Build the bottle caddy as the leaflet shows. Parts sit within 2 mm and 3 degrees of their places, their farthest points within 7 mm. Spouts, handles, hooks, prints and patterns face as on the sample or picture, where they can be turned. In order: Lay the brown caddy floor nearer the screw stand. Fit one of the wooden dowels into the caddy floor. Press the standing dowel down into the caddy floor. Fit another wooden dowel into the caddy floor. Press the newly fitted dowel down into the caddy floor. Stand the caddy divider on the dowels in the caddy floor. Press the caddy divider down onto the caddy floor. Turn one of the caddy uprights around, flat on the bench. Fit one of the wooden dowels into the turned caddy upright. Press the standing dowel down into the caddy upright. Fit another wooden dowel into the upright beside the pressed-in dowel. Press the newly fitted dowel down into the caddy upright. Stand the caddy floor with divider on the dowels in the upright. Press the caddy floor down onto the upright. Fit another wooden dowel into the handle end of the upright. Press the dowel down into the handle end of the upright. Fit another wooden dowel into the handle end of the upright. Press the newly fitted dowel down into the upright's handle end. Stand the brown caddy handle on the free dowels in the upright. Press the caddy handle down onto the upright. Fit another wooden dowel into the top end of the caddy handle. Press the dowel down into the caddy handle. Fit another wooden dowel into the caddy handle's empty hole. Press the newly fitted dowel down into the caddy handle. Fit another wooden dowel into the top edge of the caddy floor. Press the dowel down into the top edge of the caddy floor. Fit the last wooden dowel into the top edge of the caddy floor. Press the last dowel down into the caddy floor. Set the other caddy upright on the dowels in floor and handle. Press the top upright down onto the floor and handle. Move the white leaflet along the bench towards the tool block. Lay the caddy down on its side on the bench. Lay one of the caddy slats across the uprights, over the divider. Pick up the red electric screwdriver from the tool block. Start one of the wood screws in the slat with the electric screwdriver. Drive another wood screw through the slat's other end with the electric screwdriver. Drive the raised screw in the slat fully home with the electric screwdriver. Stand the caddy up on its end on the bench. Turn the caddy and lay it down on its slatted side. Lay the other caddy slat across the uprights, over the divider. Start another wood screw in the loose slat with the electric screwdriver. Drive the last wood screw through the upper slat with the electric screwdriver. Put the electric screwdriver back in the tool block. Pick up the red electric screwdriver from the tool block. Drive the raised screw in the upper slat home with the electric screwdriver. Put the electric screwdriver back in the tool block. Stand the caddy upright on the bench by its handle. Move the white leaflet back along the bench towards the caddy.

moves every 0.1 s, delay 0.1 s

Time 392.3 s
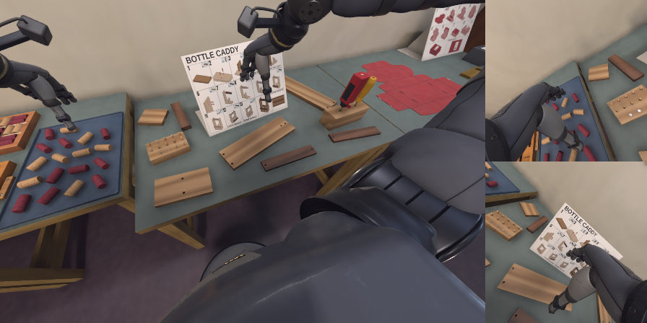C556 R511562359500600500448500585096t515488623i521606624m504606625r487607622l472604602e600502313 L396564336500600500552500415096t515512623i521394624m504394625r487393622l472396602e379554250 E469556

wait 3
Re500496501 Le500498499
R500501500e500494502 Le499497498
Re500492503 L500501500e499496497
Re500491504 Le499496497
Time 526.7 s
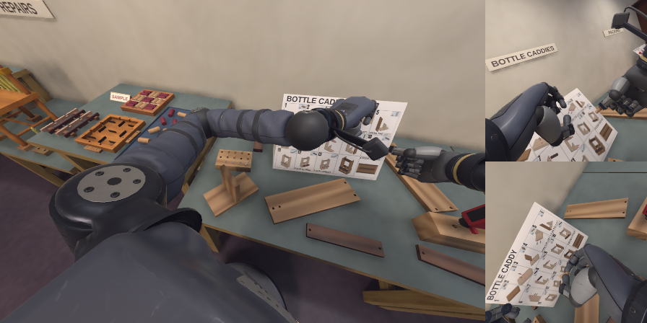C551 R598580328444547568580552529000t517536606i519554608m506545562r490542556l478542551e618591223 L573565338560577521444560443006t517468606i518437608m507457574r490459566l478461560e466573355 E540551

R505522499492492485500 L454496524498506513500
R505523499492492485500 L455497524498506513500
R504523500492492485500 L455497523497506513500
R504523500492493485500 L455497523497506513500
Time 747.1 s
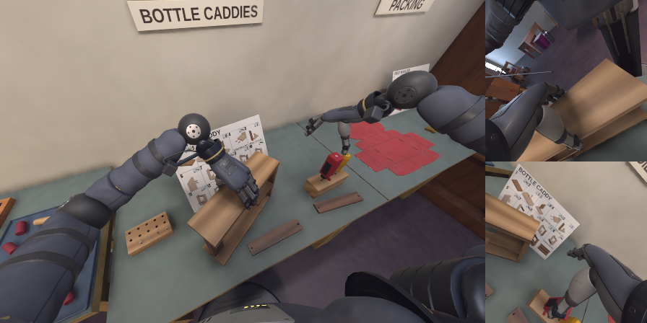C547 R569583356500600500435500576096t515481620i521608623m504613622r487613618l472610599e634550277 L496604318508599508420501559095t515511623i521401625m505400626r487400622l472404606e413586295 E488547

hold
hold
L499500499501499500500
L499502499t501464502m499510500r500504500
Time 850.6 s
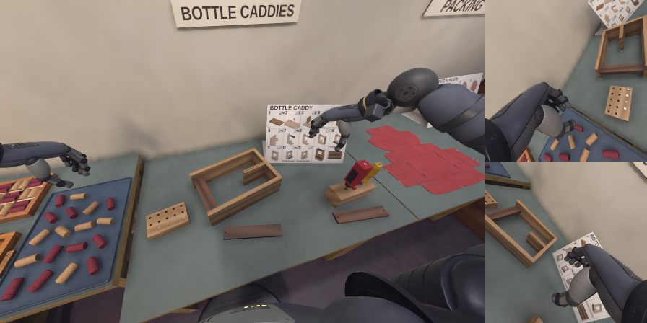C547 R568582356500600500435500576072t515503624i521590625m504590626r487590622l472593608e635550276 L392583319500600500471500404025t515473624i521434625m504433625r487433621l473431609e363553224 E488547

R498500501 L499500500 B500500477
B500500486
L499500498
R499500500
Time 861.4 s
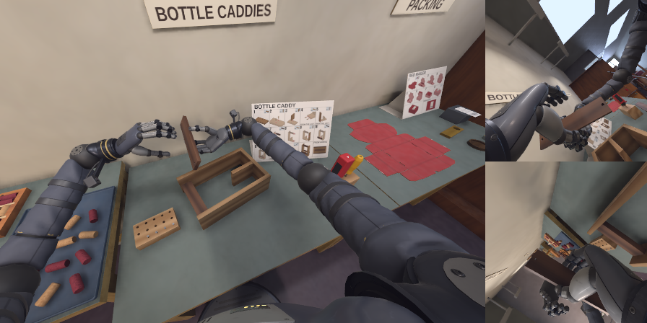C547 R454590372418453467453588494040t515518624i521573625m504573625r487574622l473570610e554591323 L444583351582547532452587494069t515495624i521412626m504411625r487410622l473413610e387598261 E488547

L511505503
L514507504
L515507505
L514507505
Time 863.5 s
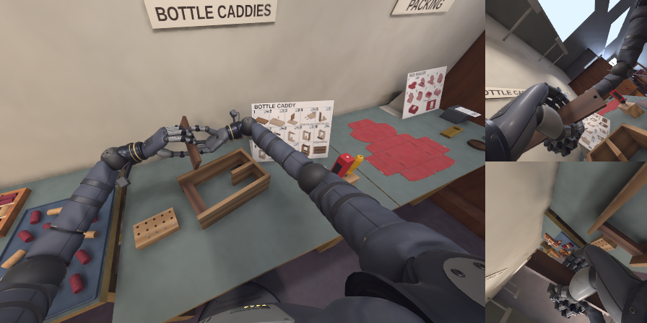C547 R454590372418453467453588494040t515519624i521574625m504574625r487574621l473570610e554591323 L458590355582547532452587493041t515483625i521427626m504427626r487427622l472426609e394603265 E488547

Lt501488498i500503499m500500499r500502499
Lt502482496i499508498m500503498
Lm500505498
Lt501481496i499512498m500508498l500503500
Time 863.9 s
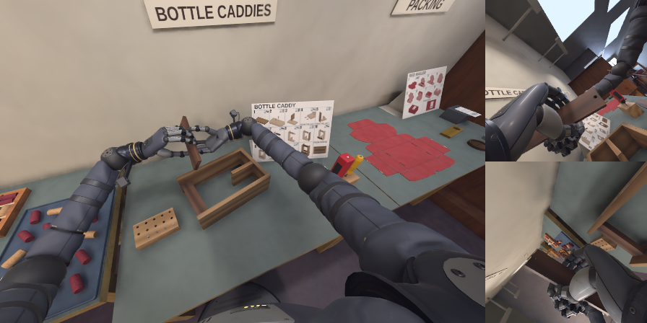C547 R454590372418453467453588494040t515519624i521574625m504574625r487574621l473570610e554591323 L457590355582548532452587493040t515481624i521425625m504425625r487426622l473428609e394603265 E488547

Li500512498r501503499
hold
Li500511498
hold
Rt500513498i500492499m500494499
Rt500504500i500497500m500498500r500499500
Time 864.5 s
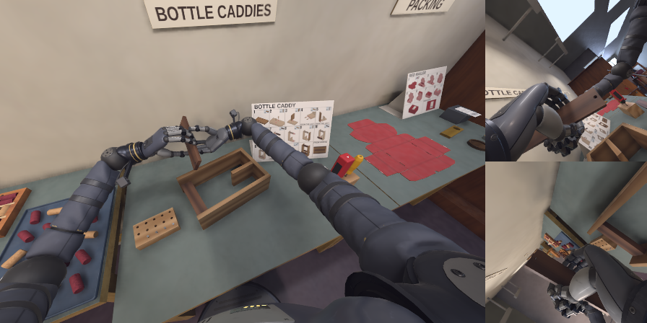C547 R454590372418453467453588494040t515519624i521574625m504574625r487574621l473570610e554591323 L457590355582548532452587493040t515481624i521426625m504426625r488426622l472431609e394603266 E488547

Rt500499500i500501500m500501500r500501500l500501500
Rt500498500i500502500m500502500r500502500l500503500
Rt500497500i500503500m500503500r500504500l500504500
Rt500496500i500504500m500504500r500505500l500505500
Rt500492500i500510500m500509500r500509500l501512500
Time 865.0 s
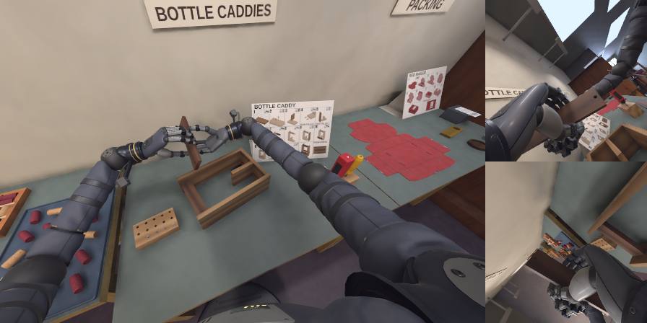C547 R454590372418453467453588494046t515516625i521577625m504577625r487577621l473573610e554591323 L457590355582548532452587493040t515481624i521426625m504426625r488426621l472431609e394603266 E488547

Ri500508500m500507500
Ri500504500l500507500
Rl499505499
hold
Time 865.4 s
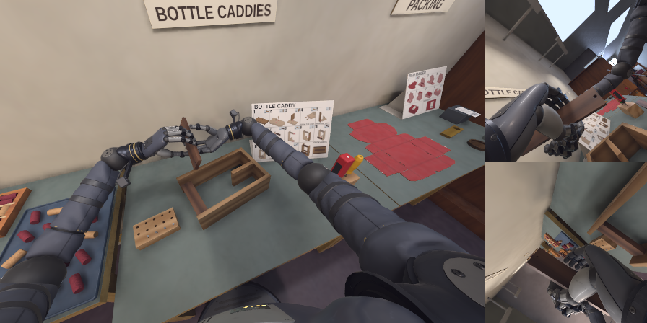C547 R454590372418453467452588494061t515509625i521585626m504584625r487585621l473585610e554591323 L457590355582548532452587493040t516481624i521426625m504426625r488427621l472431609e394603265 E488547

hold
hold
R502501500 L497498498499499501500
R505503502 L494497496498498502500t499481496m501506499r500502500
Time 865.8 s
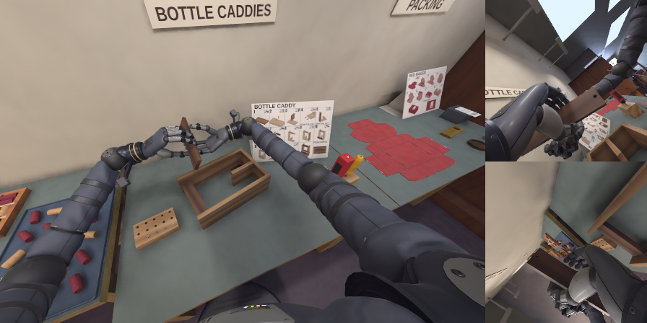C547 R454590372418453467453588494061t515509624i521585626m504584625r487585621l472588609e554591323 L457590355582548532452587493040t516481624i521426625m504426625r488427621l472431609e393602265 E488547

R510506504 L488496492496496504500
R514508505t500497500i500503500m500504500r500504500l501501501 L482494488493494506500
R519509506501500498500 L476492485491492508500
R522509507502500494500e515494503 L473492483490490510500e467472472
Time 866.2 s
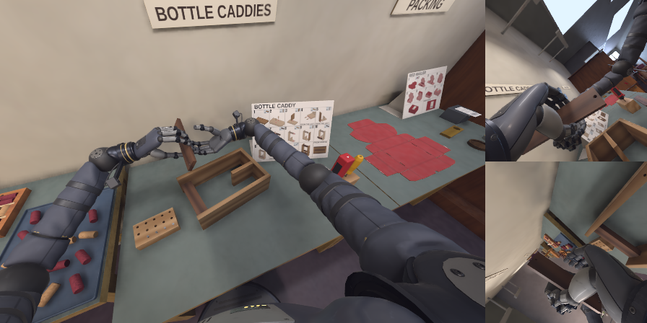C547 R459593374418453467453588494064t515507625i521586626m504586625r487587621l473589609e556592323 L451588352576556534447583482040t515481624i521426625m504426626r488426622l472431609e384597257 E488547

R524507508503501490500l500501500e519489505 L472492482490490510500e468468471
R526505508505501487500l499502500e521486506 L472492483489490509500e472467472
R527502508506500485500e522484506 L473493484489490509500
R528500508506500484500e522482506 L473494484489490509500
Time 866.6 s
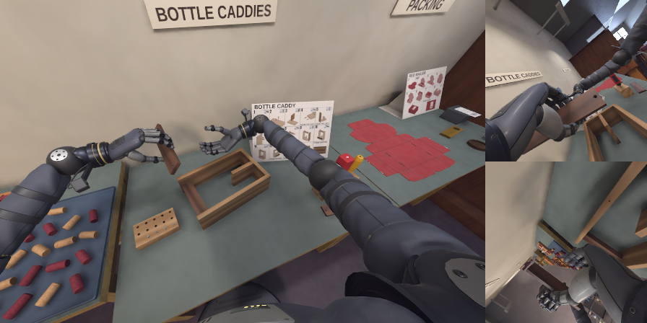C547 R470597377411469466467594499067t515506624i521588626m504588625r487589621l472590609e565587325 L438586345561571534440570461040t515481624i521426625m504426626r488426622l472431609e372583246 E488547

R528497507506501483500 L473495484488490508500
R529495506507501483500 L473495484488490508500
R529494506507501483500 L474496485489489509500
R529494506506501483500 L475496485489489509500
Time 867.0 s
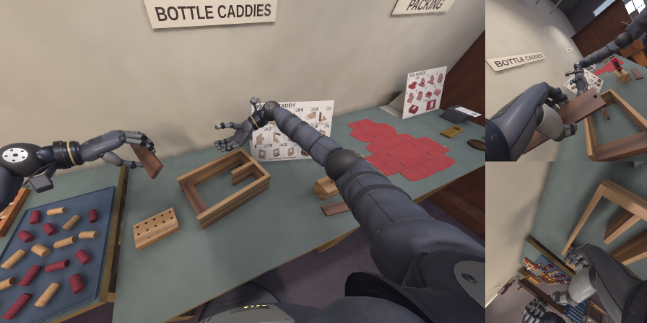C547 R482596380406495465491599509068t515506624i521588626m504588625r487589621l472589609e574578327 L426584338547584529440554441040t515481624i521426625m504426626r488426622l472431609e366570236 E488547

R529493504506500483500 L475496485489489509500
R528493504507500483500 L474495485490489509500
R528493503507501483500 L474496486490489509500
R528493502507501483500 L475496485490489510500
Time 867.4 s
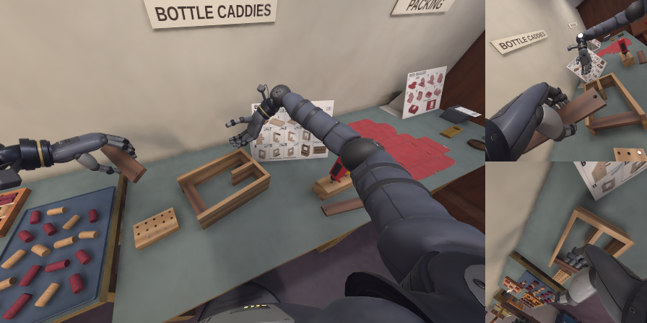C547 R494595382408522467517597518068t515506624i521588626m504588625r487589621l472589609e581569327 L414583331531593522445536424040t515481624i521426625m504426626r488426622l472431609e364561228 E488547

R528493502507501483500 L475496486490488510500
R527494501507501483500e513478499 L475496486490488510500
R528494500507501483500 L475496486491488509500
R529493500507501483500 L476496486491488509500
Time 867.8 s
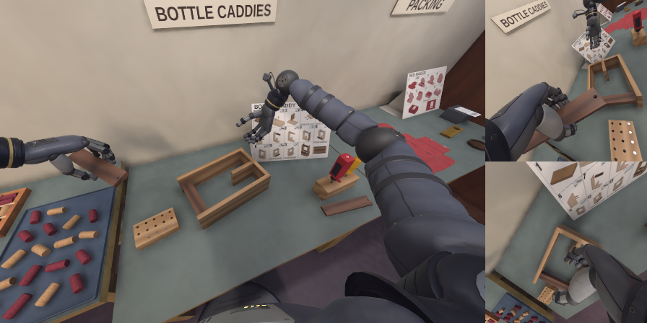C547 R506593383416548473541587528068t515506624i521588626m504588625r487589621l472589609e587561327 L403582325514598511456517412040t515481624i521426625m504426626r488426622l472431609e364556223 E488547

R530493498507501483500 L479496487492489508500
R532494497507501483500 L482497490493491507500
R535495496507501483500 L487498493495494505500
R537494495506501483500 L492498496497496503500
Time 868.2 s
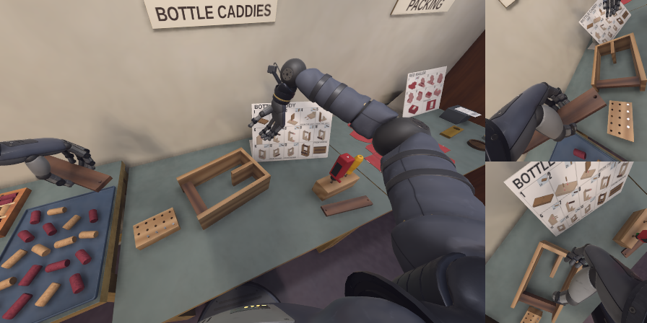C547 R520591383431569480561571535068t515506624i521588626m504588625r487589621l472589609e593555325 L394581319503600502469503405040t515481624i521426625m504426626r488426622l472431609e364554222 E488547

R540494493506502483500
R544494490505502484500 L499499499500500501500
R547494488505502485500
R548495487504503485500e526490482 L501500500
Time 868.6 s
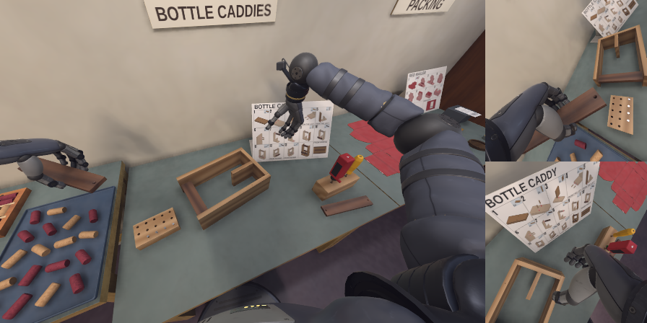C547 R539589380449585489577551538068t515506624i521588626m504588625r487589621l472589609e602551319 L392580318501600500472500404040t515481624i521426625m504426626r488426622l472431609e364554222 E488547

R549496486503503486500
R549497485502502488500
R548500484502502489500
R548502483502502489500
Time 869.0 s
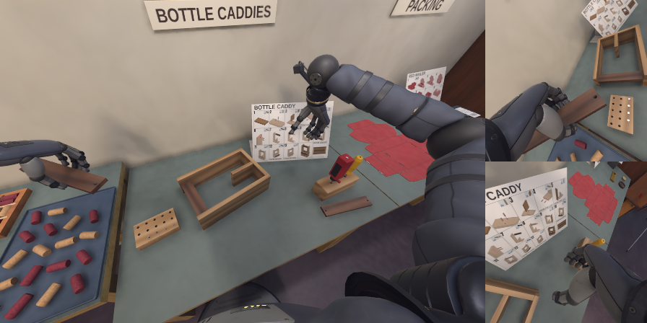C547 R561589374466594495587533537068t515506624i521588626m504588625r487589621l472589609e613550310 L392581319501600500471500404040t515481624i521426625m504426626r488426622l472431609e364554222 E488547

R548504482501502489500
R547506482501501489500
R546510482501501488500
R543514482501501488500
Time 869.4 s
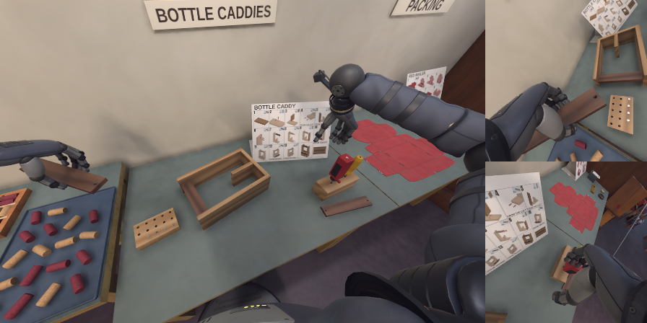C547 R582591366482598498592517536068t515506624i521588626m504588625r487589621l472589609e623551299 L392581319501600500471500404040t515481624i521426625m504426626r488426622l472431609e364554222 E488547

R535516485501501488500
R527516489501501489500
R517513493501501491500
R508509496501500494500
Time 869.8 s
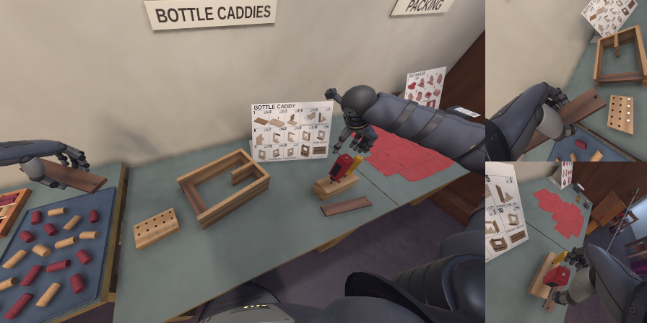C547 R596598361499600499594501535068t515506624i521588626m504588625r487589621l472589609e628552292 L392581319501600500471500404040t515481624i521426625m504426626r488426622l472431609e364554222 E488547

R503505498500500497500
hold
hold
hold
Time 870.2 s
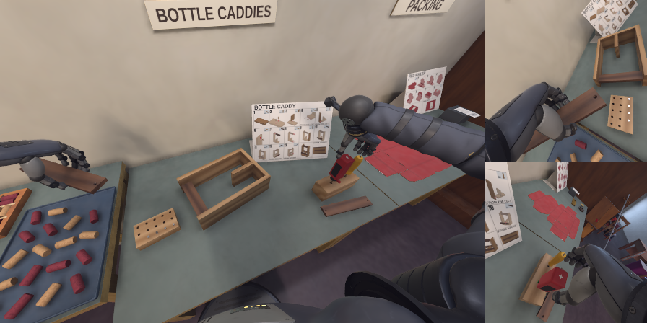C547 R598599360503600500594498535068t515506624i521588626m504588625r487589621l472589609e628553292 L392581319501600500471500404040t515481624i521426625m504426626r488426622l472431609e364554222 E488547

hold
R500502500500498500500
R500505500500495501500
R500509500499493501500
R500512500499492502500
R501517499500494501500
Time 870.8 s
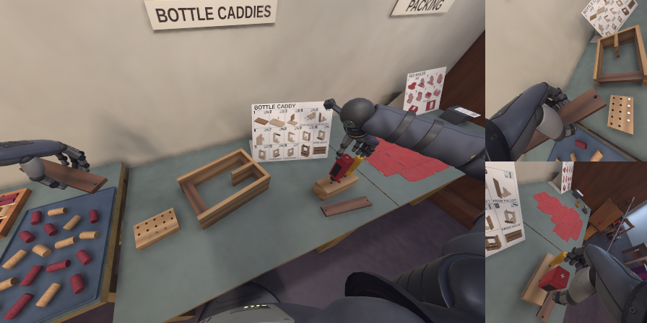C547 R598602360502600499591499542068t515506624i521588626m504588625r487589621l472589609e629553290 L392581319501600500471500404040t515481624i521426625m504426626r488426622l472431609e364554222 E488547

R501521499500496501500
R500523500
R500524500500500500500
R500524500
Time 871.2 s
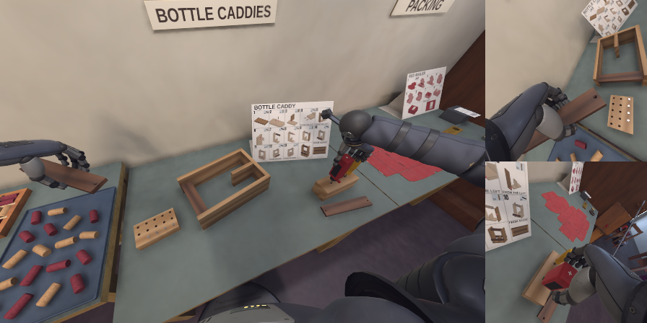C547 R598611360500600499589500546068t515506624i521588626m504588625r487589621l472589609e629555289 L392581319501600500471500404040t515481624i521426625m504426626r488426622l472431609e364554222 E488547

R500523500
R501520499
R501515499
R500510500
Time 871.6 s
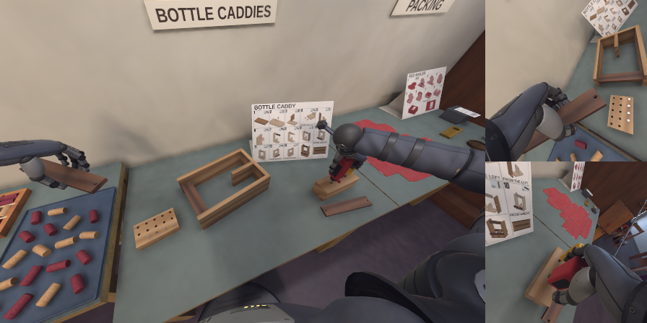C547 R598621360501600499589500546068t515506624i521588626m504588625r487589621l472589609e629557290 L392581319501600500471500404040t515481624i521426625m504426626r488426622l472431609e364554222 E488547

R500506500e499497503 Lm500507498
Re500497501
hold
hold
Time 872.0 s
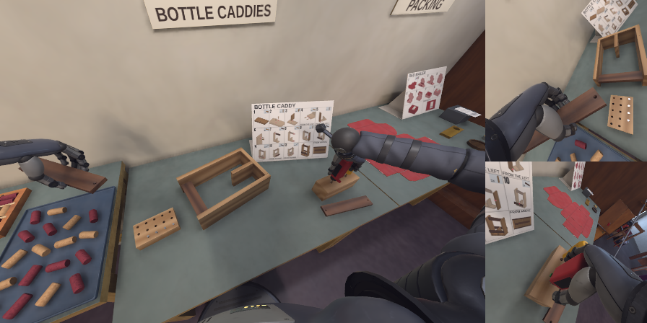C547 R598622360501600499589500546068t515506624i521588626m504588625r487589621l472589609e629556290 L392580319501600500471501404040t515481624i521426625m504426626r488426622l472431609e364554222 E488547

Ri499501500
Rt500505500i500501500m500495500r500494500l500497500
Rl500497500
Rm500495500r500494500l500498500
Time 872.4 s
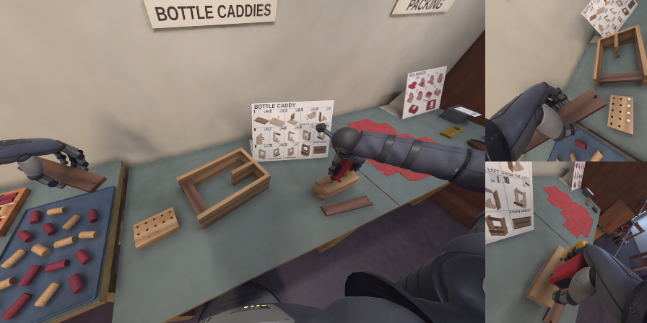C547 R598622360501600499589500546063t515509625i521588626m504585625r487585621l473584611e629556290 L392580319501600500471501404040t515481624i521426625m504426626r488426622l472431609e364554222 E488547

Rt500504500m500495500r500495500l499502499
Rt499504500m500495500r500495500l499503498
Rt499504500m500495500r500495500l499506498
Rt500504500m500495500r500495500l499508498
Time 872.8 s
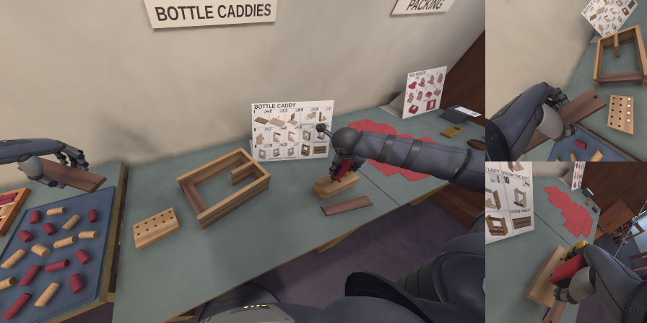C547 R598622360501600499589500546056t515513624i521588626m504579626r487579621l473583611e629556290 L392580319501600500471501404040t515481624i521426625m504426626r488426622l472431609e364554222 E488547

Rt500504500m500495500r500495500
Rt500504500m500495500r500495500
Rt500504500m500495500r500495500
Rt500504500m500500499r500495500
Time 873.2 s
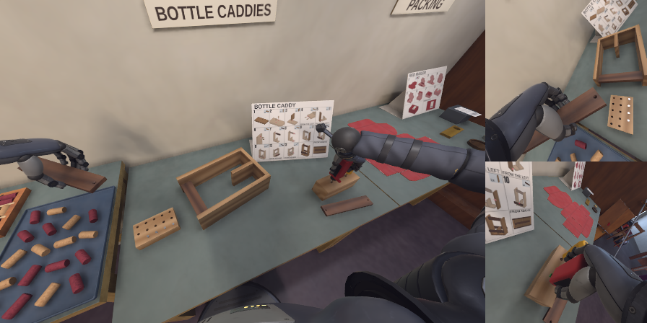C547 R598622360501600499589500546049t515518625i521589626m504574626r487573621l472590609e629556290 L392580319501600500471500404040t515481624i521426625m504426626r488426622l472431609e364554222 E488547

Rt500504500r500495500
Rt501511498i500494500m500495499r500504500
Rt502524493i499486499m500491498l500499500
Rt503534488i499481498m500488497
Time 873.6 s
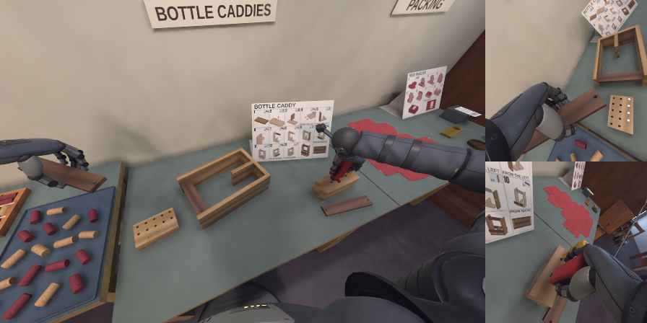C547 R598622360501600499589500546040t516523624i521582625m504575625r487574622l472590609e629556290 L392580319501600500471500404040t515481624i521426625m504426626r488426622l472431609e364554222 E488547

Rt502531489i499487499m501487496r501500500l500498500
Rt502534487i500489498m501481495r501495499l500498501
Rt502531489i500491499m501482495r500496499l500497501
Rt501524493i500495499m501484496l500499500
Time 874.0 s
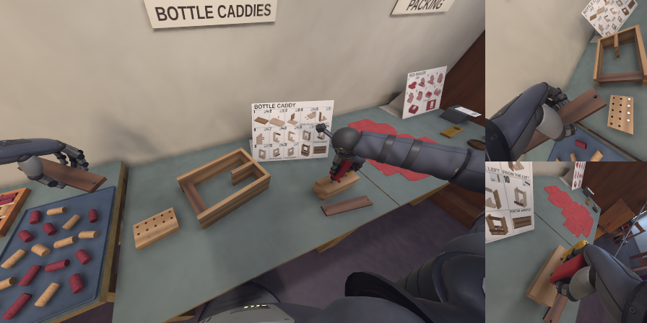C547 R598622360500600499589500546036t516524624i521577625m504574626r488573621l472587610e629556290 L392580319501600500471500404040t515481624i521426625m504426626r488426622l472431609e364554222 E488547

Ri500496500r500498500l501501500
Rl500501500
Rt500525493
Rl500501500
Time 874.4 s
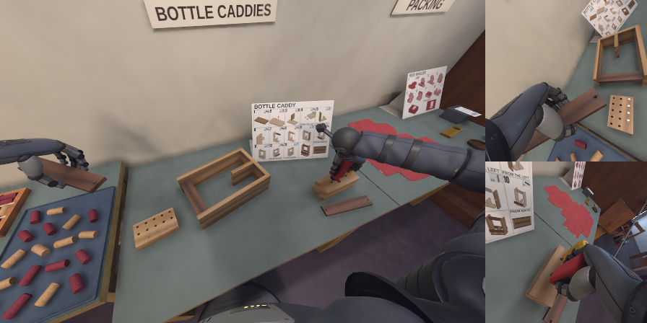C547 R598622360500600499589500546037t516524624i521577625m504574626r488573621l472587610e629556290 L392580319501600500471501404040t515481624i521426625m504426626r488426622l472431609e364554222 E488547

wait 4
Rt499513497i500498500m500492498r500499500
Rt500500499i500499500m500499500r500499500
Rt500499500i500502500m500501500r500502500l500501500
Rt500498500i500503500m500503500r500503500l500503499
Rt500497500i500505500m500504500r500505500l500504499
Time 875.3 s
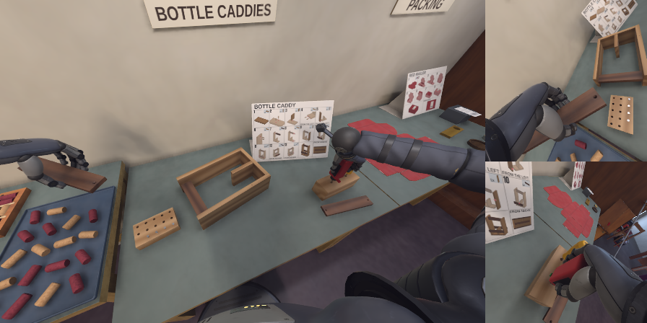C547 R598622360500600499589500546042t516521624i521579625m504576626r488574622l472589609e629556290 L392580319501600500471500404040t515481624i521426625m504426626r488426622l472431609e364554222 E488547

Rt500491500i500507500m500507500r500507500l500507497
Rt499491500m500505500l500504498
Rt499494500i500502500r500504500l500502499
Ri500498500l499500500
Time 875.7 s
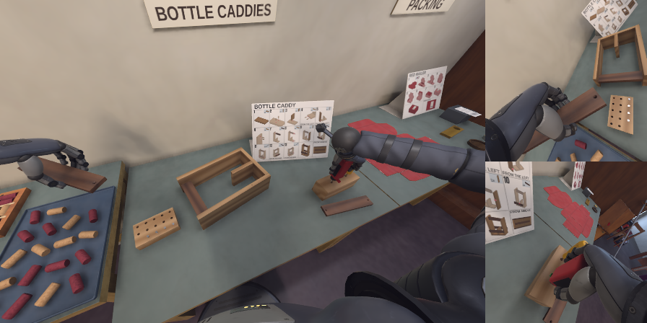C547 R598622360501600499589500546056t516512624i521585625m504582626r488581621l473591608e629556290 L392580319501600500471500404040t515481624i521426625m504426626r488426622l472431609e364554222 E488547

Ri500496500m500500499l499499501
Rl500498501
Rl499499500
Rl500498500
Rl500495500
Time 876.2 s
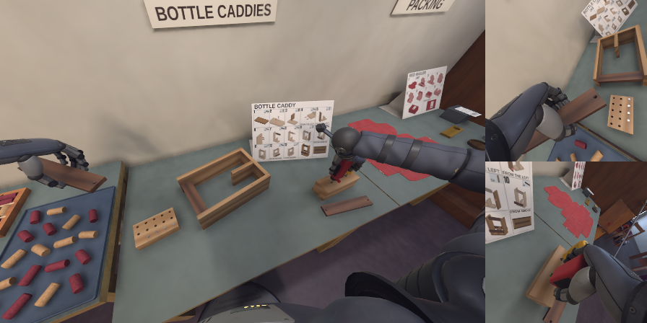C547 R598622360501600499589500546055t515512624i521582625m504582625r488582621l472588610e629556290 L392580319501600500471500404040t515481624i521426625m504426626r488426622l472431609e364554222 E488547

Rl500497499
R500500501l500496500
R502500502l500498499
R502500502l500502499
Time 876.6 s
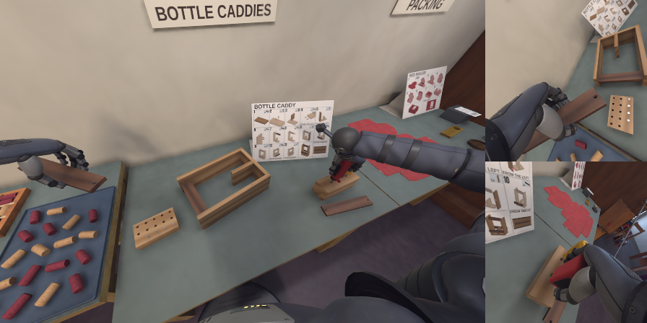C547 R598622360501600499589500546055t515512624i521582625m504582625r488582621l473582610e629556290 L392580319501600500471500404040t515481624i521426625m504426626r488426622l472431609e364554222 E488547

hold
hold
Rt500504500i500496500m500496500r500496500l500497500
Rt500505500i500495500m500495500r500495500l500496500
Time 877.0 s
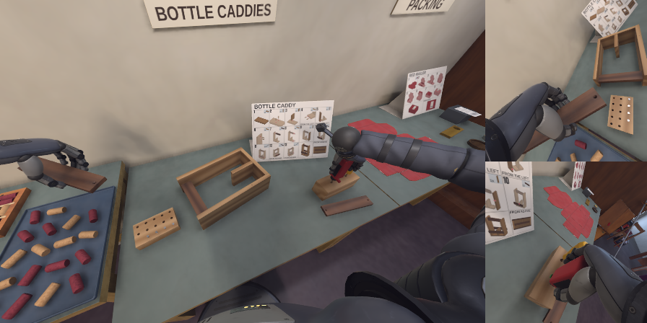C547 R598622361501600499589500546055t515512624i521581625m504582625r488582621l473584609e629556290 L392580319501600500471500404040t515481624i521426625m504426626r488426622l472431609e364554222 E488547

Ri500495500r500495500l500496500
Rt500504500i500495500m500495500r500495500l500496500
Rt500504500i500495500m500496500r500495500l500496500
Rt500504500i500495500m500496500r500495500l500496500
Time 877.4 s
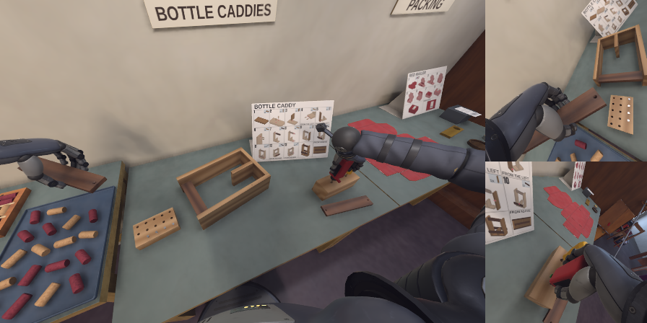C547 R598622360501600499589500546043t515517624i521575625m504575625r488575622l473578609e629556290 L392580319501600500471500404040t515481624i521426625m504426626r488426622l472431609e364554222 E488547

Rt500499500i501500500m500496500r500495500l500496500
Rm500496500r500495500l500496500
Rt500506499i500496499m500499500l500495500
Rt501521496i499488498m500497499
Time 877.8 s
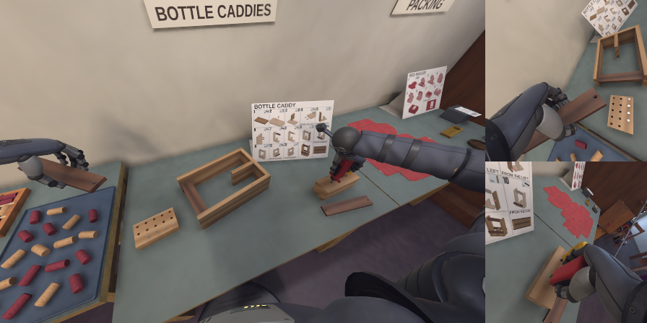C547 R598622360501600499589500546041t515517624i521575626m504572625r488570622l473573609e629556290 L392580319501600500471500404040t515481624i521426625m504426626r488426622l472431609e364554222 E488547

Rt503534490i499482496m501493498r500496499
Rt503536488i500480495m501491497r500494498
Rt503536487i500478494m501489496l500499500
Rl500498500
Rm500489497
hold
